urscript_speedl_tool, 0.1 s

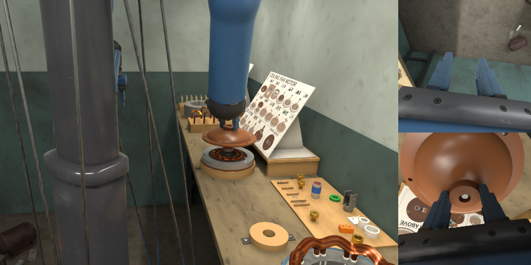R 122 347 1129, 14 97 20, -81 0 59, 48. L -328 299 1234, -3 97 25, -99 -1 -10, 40. Base. Camera 515, 1 32 95, 100 -2 0

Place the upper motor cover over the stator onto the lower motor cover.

speedl(in_tool([0.002, 0.003, 0.024, 0.00, 0.00, 0.00]), a=5) # right
rq_move(151) # right
speedl(in_tool([0.000, 0.000, 0.000, 0.00, 0.00, 0.00]), a=5) # left
rq_move(147) # left
set_base([0.000, 0.000, 0.00])
